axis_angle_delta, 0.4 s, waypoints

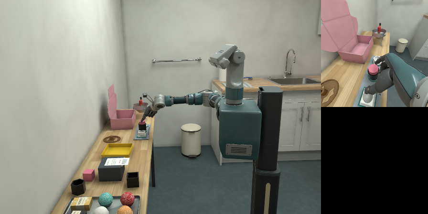R 631 -537 941, 60 7 -80, 14 -99 2, 57, tips 15 -3 125, 15 95 126, 7 43 73, -10 42 63, -21 39 57. Base. Camera 109 1133 1501, 22 -94 -27, -97 -22 -4

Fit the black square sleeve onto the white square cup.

position: -4.8 14.9 0.7; rotation: 0.78 0.44 0.44 0.2; gripper: 5.7; thumb: 0.0 0.0 0.0; index: 0.0 0.1 0.0; middle: 0.0 0.0 0.1; ring: 0.0 -0.1 0.2; little: 0.0 0.0 0.2
base: 0.0 0.0 0.0
